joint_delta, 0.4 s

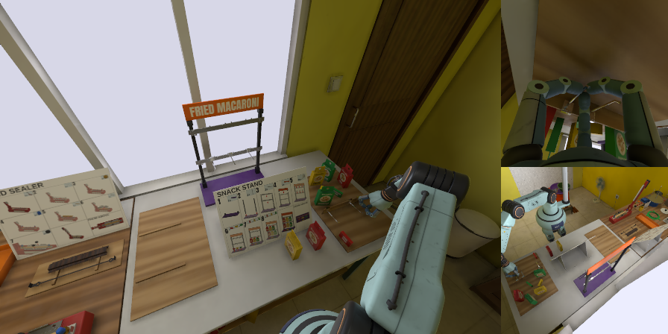R joints 61 68 64 -152 -42 8, 365 -566 809, 28 0 -96, -1 100 0, 7, tips 0 -11 133, 10 6 133, -10 6 133. Torso joints 318. Base. Camera 47 180 1578, 70 -26 -66, -35 -94 0

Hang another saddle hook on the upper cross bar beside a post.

R505498510529508472493t500505497i493496496m506497497 B500500500
